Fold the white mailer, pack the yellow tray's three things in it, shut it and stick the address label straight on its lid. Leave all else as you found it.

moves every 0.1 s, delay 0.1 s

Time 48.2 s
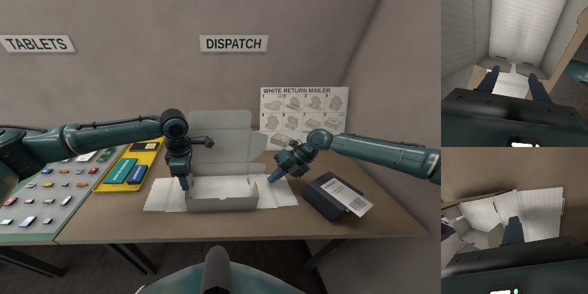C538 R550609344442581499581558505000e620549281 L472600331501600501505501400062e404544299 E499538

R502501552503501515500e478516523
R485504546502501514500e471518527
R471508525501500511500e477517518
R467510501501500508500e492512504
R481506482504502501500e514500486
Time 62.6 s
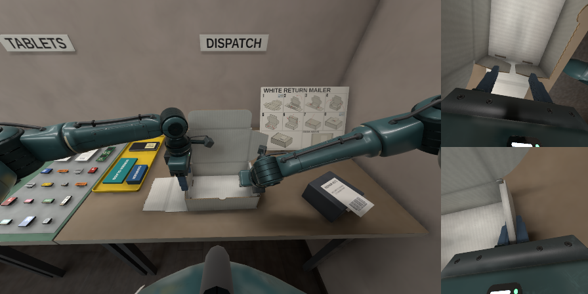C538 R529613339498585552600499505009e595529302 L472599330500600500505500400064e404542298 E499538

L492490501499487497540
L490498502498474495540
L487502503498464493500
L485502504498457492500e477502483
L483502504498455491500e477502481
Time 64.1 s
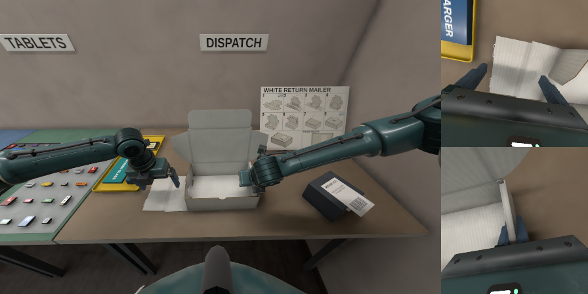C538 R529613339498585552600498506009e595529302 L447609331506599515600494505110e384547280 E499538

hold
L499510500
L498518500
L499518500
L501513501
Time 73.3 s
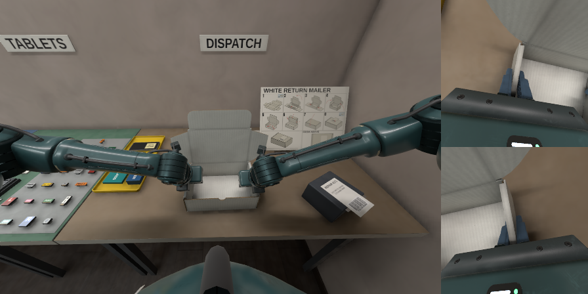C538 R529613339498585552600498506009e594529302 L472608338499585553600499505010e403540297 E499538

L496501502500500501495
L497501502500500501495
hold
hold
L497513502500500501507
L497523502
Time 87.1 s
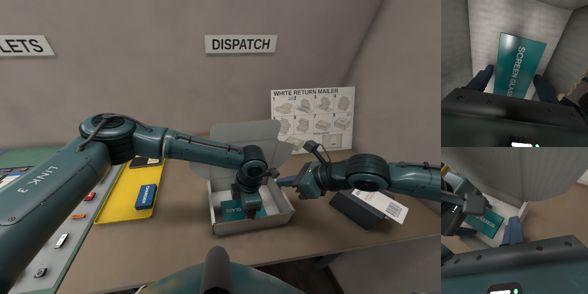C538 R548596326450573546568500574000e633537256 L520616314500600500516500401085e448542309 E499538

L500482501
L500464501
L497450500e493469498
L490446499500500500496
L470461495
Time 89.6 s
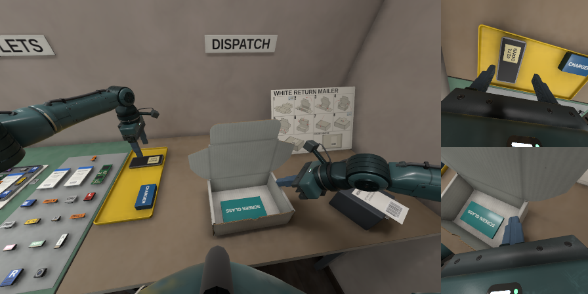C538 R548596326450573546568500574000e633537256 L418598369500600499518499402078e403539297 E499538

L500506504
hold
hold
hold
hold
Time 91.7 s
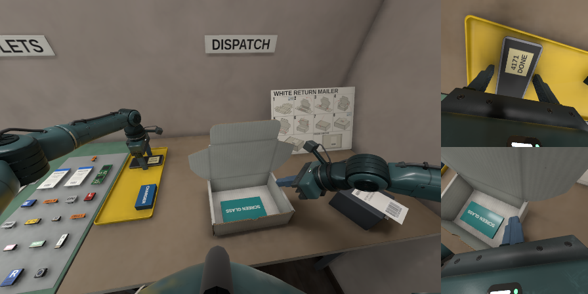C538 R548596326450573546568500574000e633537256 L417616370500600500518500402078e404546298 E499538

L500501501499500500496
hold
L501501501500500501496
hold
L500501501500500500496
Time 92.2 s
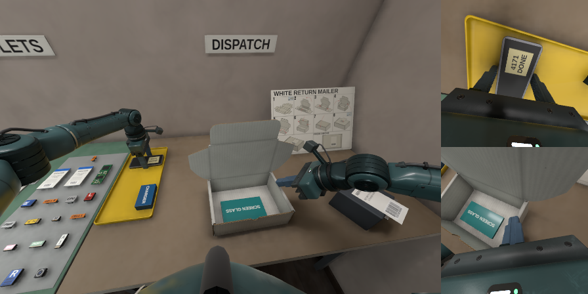C538 R548596326450573546568500574000e633537256 L417616370500600500518500402070e405546298 E499538

hold
L500501501500500500496
hold
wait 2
L500489501
L501476499
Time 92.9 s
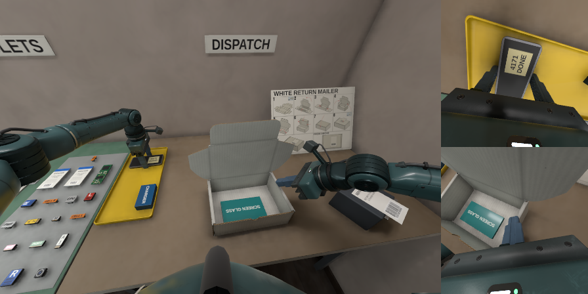C538 R548596326450573546568500574000e633537256 L417615370500600500518500402068e405546298 E499538

L508465491
L516462480e481476487
L525471467e477480483
L533485457499501500500e478487482
L536492453
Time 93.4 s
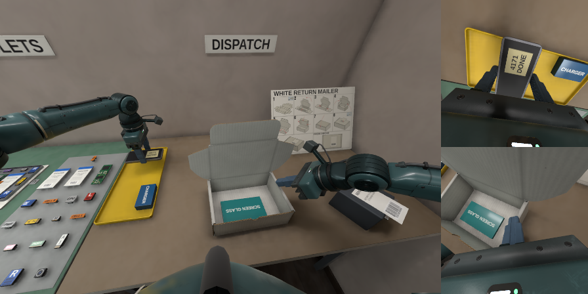C538 R548596326450573546568500574000e633537256 L426599359500600501518501402068e396537293 E499538

L537493452
L537493452
L537494452499501500500e495492494
L537494452
L537494453
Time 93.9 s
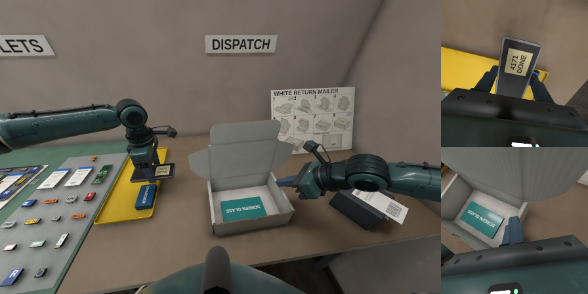C538 R548596326450573546568500574000e633537256 L448595330500600501517501401068e389532285 E499538

L539494454
L542494457
L548494466500501500500
L554495475e541490529
L559497487e549490531
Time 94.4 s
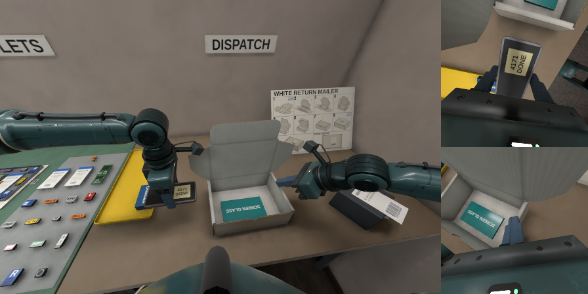C538 R548596326450573546568500574000e633537256 L473591309500600501516501401068e401529295 E499538

L561498499e555493529
L561498507
L561499511
L561501512
L558505512499500499500
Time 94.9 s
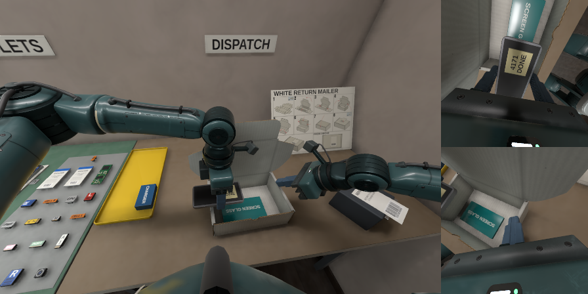C538 R548596326450573546568500574000e633537256 L503590312499600500516500401068e426527306 E499538

L544523509e542512505
L527541506
L513544505
L504539503
L500529502
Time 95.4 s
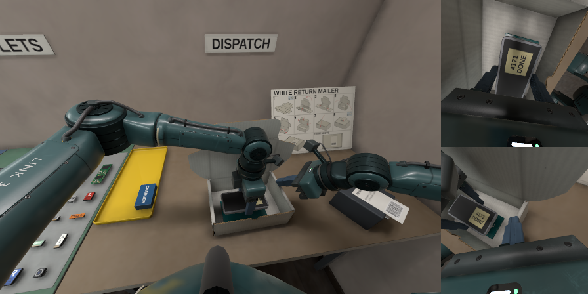C538 R548596326450573546568500574000e633537256 L520606315500600500516500401068e447535309 E499538

L500520501
L500510501
hold
hold
hold
L500501501500500500511
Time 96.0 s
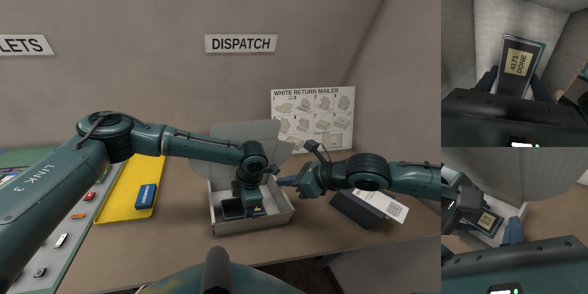C538 R548596326450573546568500574000e633537256 L520613315500600500516500401068e447540309 E499538

hold
hold
hold
L500498501
L500482501
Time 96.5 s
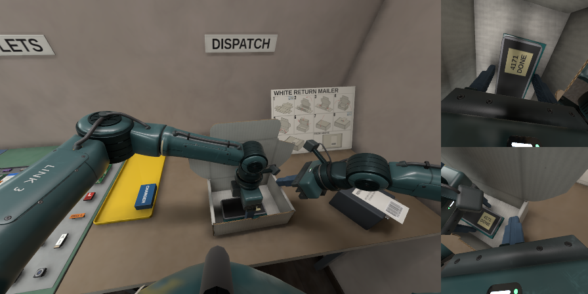C538 R548596326450573546568500574000e633537256 L520613315500600500516500401079e447540309 E499538

L499465501500500500519e496477499
L494453499
L485450498
L466465494
L447485490
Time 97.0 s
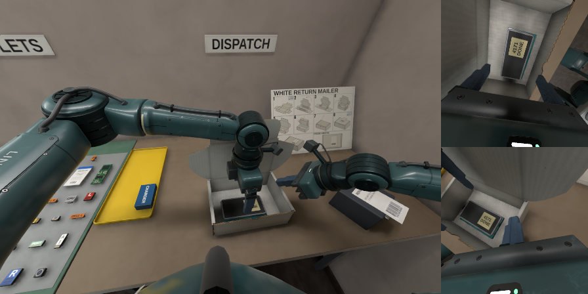C538 R548596326450573546568500574000e633537256 L512591313501600501516500401098e437528308 E499538

L439496489e442494488
L438499489500500501500e439494482
L438501493e441500477
L437503499e440504471
L437504508e445506467
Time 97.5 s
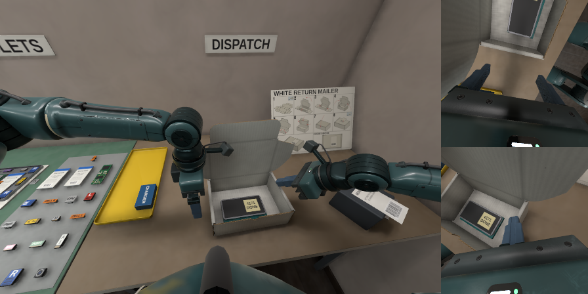C538 R548596326450573546568500574000e633537256 L478590308501600501516501401098e404527297 E499538

L439506515e451509465
L442508521e459511466
L444509526499501501500e468508469
L447510528
L452513526
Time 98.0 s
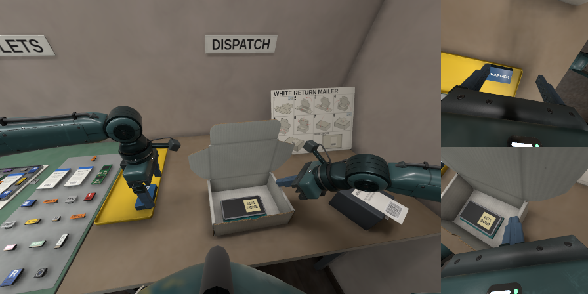C538 R548596326450573546568500574000e633537256 L449593318501600500515500401098e386531282 E499538

L466519519
L482521511
L494514505
hold
hold
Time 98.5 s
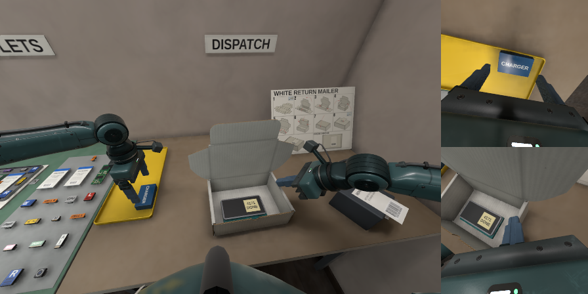C538 R548596326450573546568500574000e633537256 L436601324500600500515500401098e381536275 E499538

hold
hold
L500513501500499500500
L500525500
L500528500500499500500
L501525500500499500500
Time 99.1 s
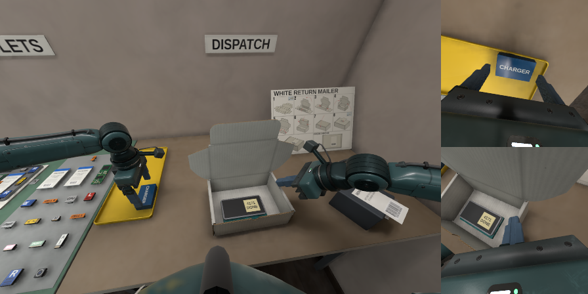C538 R548596326450573546568500574000e633537256 L436609324500600500516500401098e381539276 E499538

L501521500
L500516501
L500508501
Le500497501
hold
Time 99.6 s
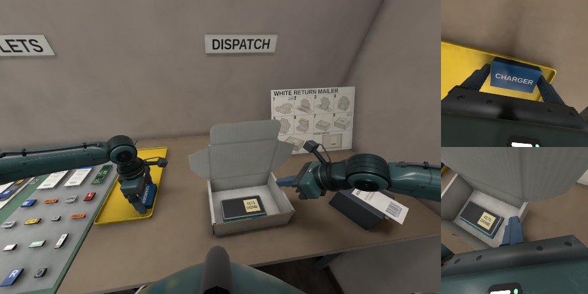C538 R548596326450573546568500574000e633537256 L436616324500600500517500401098e381541277 E499538

L501501501500500500496
L500501501
L500500501500500500496
hold
L500501501500500500496
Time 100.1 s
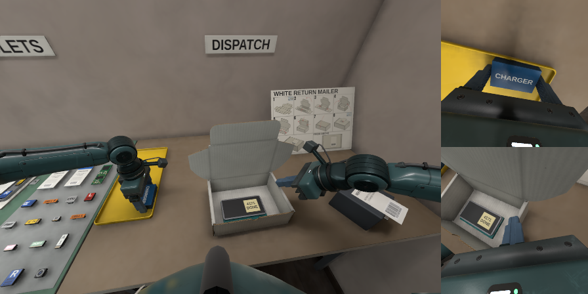C538 R548597326450573546568500574000e633537256 L436616324500600500517500401090e381541277 E499538

L500501501
L500501501499500500496
hold
hold
hold
L501489501500500500496
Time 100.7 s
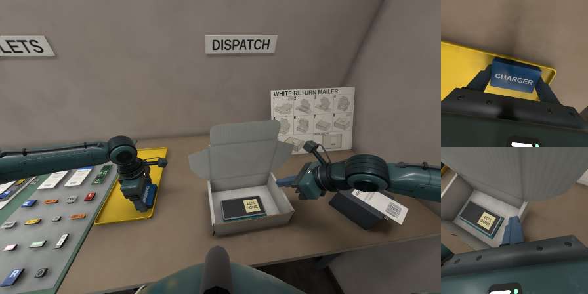C538 R548597326450573546568500574000e633537256 L436616324500600500517500401085e382541277 E499538

L502476500
L509466495
L518461489
L532468481e509484510
L543478475
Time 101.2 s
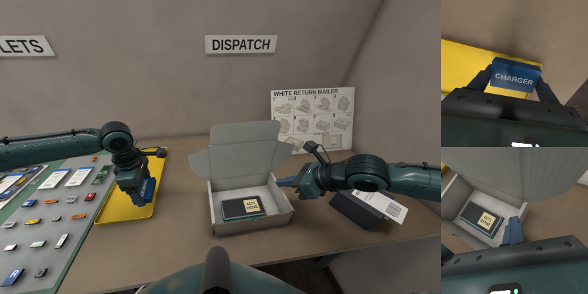C538 R548597326450573546568500574000e633537256 L442600320500600501517500401084e383535278 E499538

L549485474
L552487477500501500500
L555490483
L557492490e545489534
L558495497e550490532
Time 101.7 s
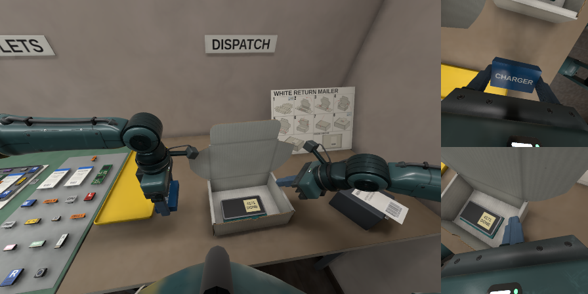C538 R548596326450573546568500574000e633537256 L470592308499600501516501401084e401529295 E499538

L559496504e554495529
L559498508e555497524
L558499511
L558500512
L556504512
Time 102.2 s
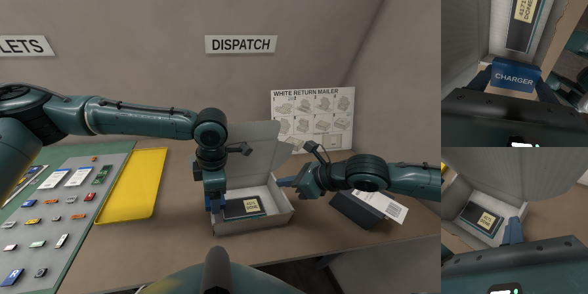C538 R548596326450573546568500574000e633537256 L499590311499600500516500401084e426527306 E499538

L544520510500500499500
L530537508e530519503
L514542505
L504537503
L500528503
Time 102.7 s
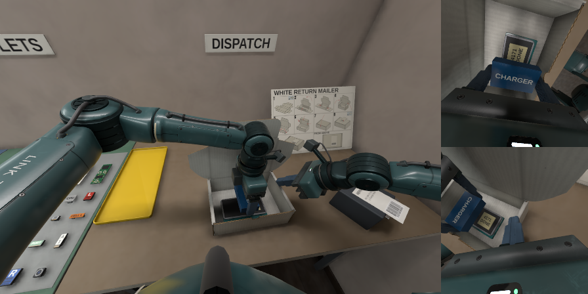C538 R548595326450573546568500574000e633537256 L520604315500600500516500401084e447536309 E499538

L499519502
L499510501
hold
L500502501499500500500
hold
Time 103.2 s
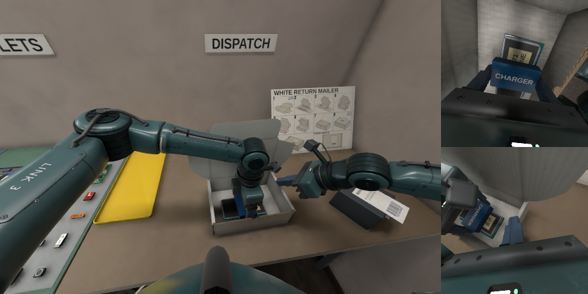C538 R548596326450573546568499574000e633537256 L520611315500600501516501401084e447539309 E499538

hold
R501510501 L500502501499500500511
R501511501 L500499501
L500483501
L499464501500500500500e496477499
L498449501
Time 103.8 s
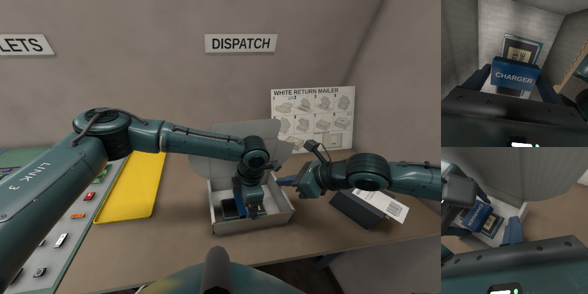C538 R548596326450573546568499574000e633537256 L520608315500600500516500401095e447538309 E499538

L497441501500500499496
L494438502500500496500
L490438502501501494496e477471493
L487439502501501492500e473472491
L486439502501500491496
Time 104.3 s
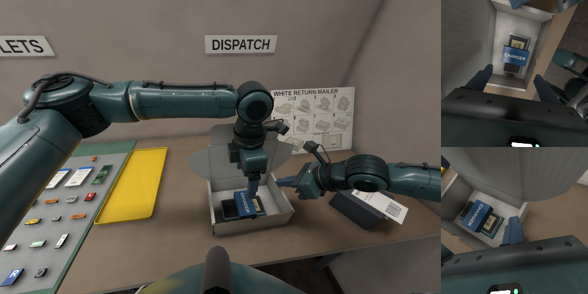C538 R548596326450573546568499574000e633537257 L516573315508600502516501401088e436519306 E499538

L485439504501500491500
L487443510501500492496
L492458527501500494500
L498476543500500496496e504496499
L503492544e511500502
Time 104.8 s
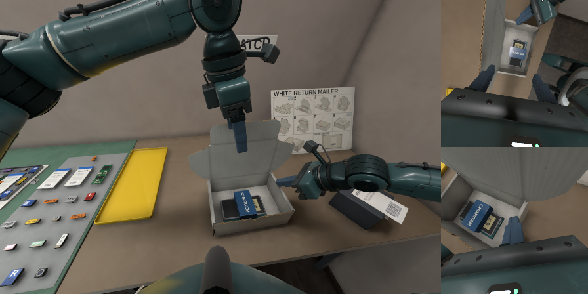C538 R548596326450573546568499574000e633537257 L510543323523597504516501401076e430513303 E499538

L504501535500500499496e512503503
L503504519
L501503508500500500496
hold
L501502501500499500496
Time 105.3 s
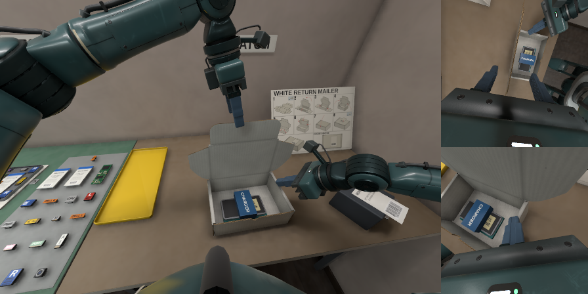C538 R548596326450573546568499574000e633537256 L511542334524597504515500401068e433513303 E499538

hold
L500502502500500500496
L500501502
L500501502500500500496
hold
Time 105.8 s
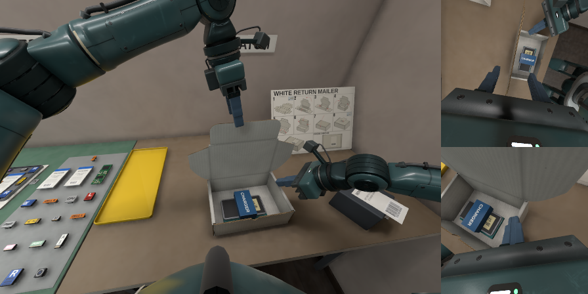C538 R548596326450573546568499574000e633537256 L511543334524597504516500401056e433513303 E499538

L501501501500500500496
hold
L500501502500500500496
L500501502
L500501502499500500496
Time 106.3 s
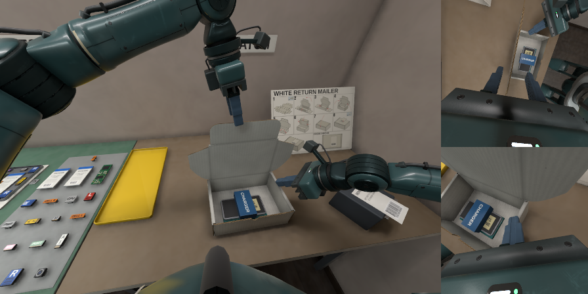C538 R548596326450573546568499574000e633537256 L510543334524597505516501401048e433513303 E499538

hold
L502507502500500500497
L505519503
L507527503499500500483
L507527503
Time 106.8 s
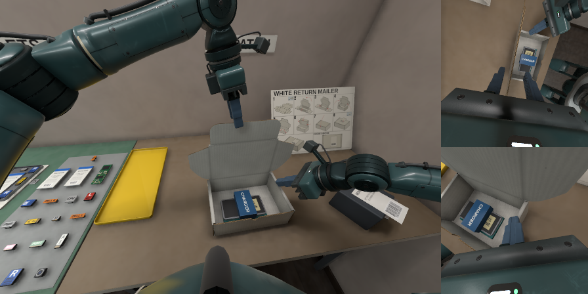C538 R548596326450573546568499574000e633537256 L512548335524597504516500401036e433517305 E499538

L506521503499500500468
L503511502
L501503501500500500500
hold
hold
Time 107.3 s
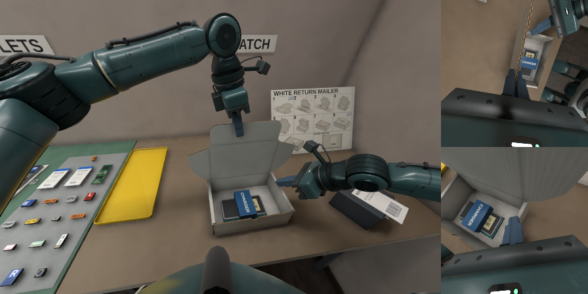C538 R548596326450573546568499574000e633537256 L514555335524597503516500401003e434520306 E499538

hold
hold
L500500502e503512504
Le504522506
L500500502e506525506
Le507526505
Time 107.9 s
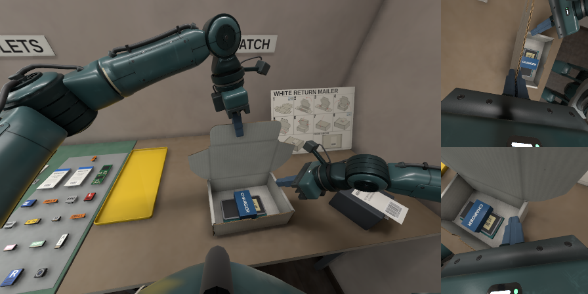C538 R548596326450573546568499574000e633537256 L514555335524597504517500401002e435527308 E499538

L500500501500501500500e508525504
L499500503506501501500
L499500505514501502500
L499501505518501503500
L499502506520501503500
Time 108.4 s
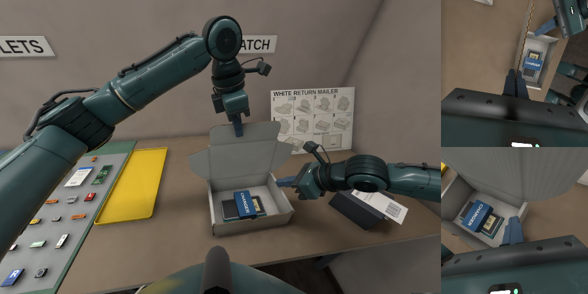C538 R548597326450573546568500574000e633537257 L513556336522597513517510402002e436533309 E499538

L499503507520501503500
L499504507520501503500
L499505507521501503500
L499506506522501503500
L499506503524501503500
